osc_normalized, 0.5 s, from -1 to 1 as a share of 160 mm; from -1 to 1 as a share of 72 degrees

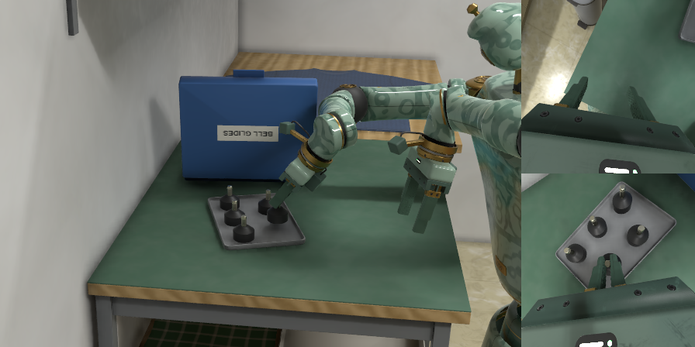R 641 -70 69, 49 -29 -82, -50 -86 0, 9. L 426 170 133, 25 2 -97, 7 -100 0, 70. Base. Camera 853 1474 747, -10 -92 -37, -99 11 2

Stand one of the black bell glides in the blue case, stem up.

[-0.294, -0.289, 0.283, 0.001, -0.004, -0.035, 1.00, 0.000, 0.000, 0.000, 0.000, 0.000, 0.000, -0.28, 0.000, 0.000, 0.000]
